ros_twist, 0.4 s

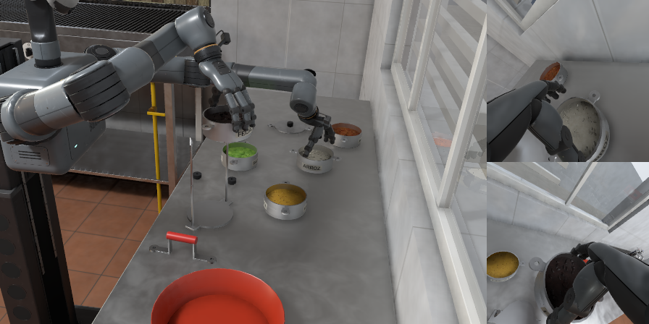R 518 -52 316, -2 2 -100, 77 -64 -3, 96, tips 17 -13 121, 30 114 118, 6 117 119, -18 112 118. L 759 324 67, -2 -1 -100, -52 -85 2, 96, tips 17 26 116, 31 -120 115, 6 -120 117, -19 -120 113. Base. Camera 676 -1104 764, -10 87 -47, 99 13 3

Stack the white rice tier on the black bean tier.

right_twist: {linear: {x: -0.109, y: 0.094, z: -0.065}, angular: {x: 0.00, y: -0.01, z: 0.07}}
right_gripper: {position: 0.096}
right_thumb: {thumb_x: 0.000, thumb_y: -0.003, thumb_z: 0.000}
right_index: {index_x: 0.003, index_y: -0.002, index_z: 0.002}
right_middle: {middle_x: 0.000, middle_y: 0.000, middle_z: 0.000}
right_ring: {ring_x: 0.000, ring_y: 0.000, ring_z: 0.000}
left_twist: {linear: {x: 0.000, y: 0.000, z: 0.000}, angular: {x: 0.00, y: 0.00, z: 0.00}}
left_gripper: {position: 0.096}
left_thumb: {thumb_x: 0.000, thumb_y: 0.000, thumb_z: 0.000}
left_index: {index_x: 0.000, index_y: 0.000, index_z: 0.000}
left_middle: {middle_x: 0.000, middle_y: 0.000, middle_z: 0.000}
left_ring: {ring_x: 0.000, ring_y: 0.000, ring_z: 0.000}
cmd_vel: {linear: {x: 0.000, y: 0.000}, angular: {z: 0.000}}
